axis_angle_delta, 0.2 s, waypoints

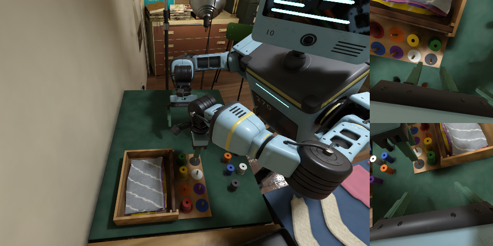R 491 -128 101, 20 53 -83, 93 -36 0, 110. L 510 11 92, 1 0 -100, -37 -93 0, 44. Base. Camera 760 344 643, -36 -61 -70, -89 45 6

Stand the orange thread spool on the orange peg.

right position: 0.0 0.0 0.0
left position: -3.2 1.3 0.0; rotation: 0.38 0.92 0.06 0.3
base: 0.0 0.0 0.0
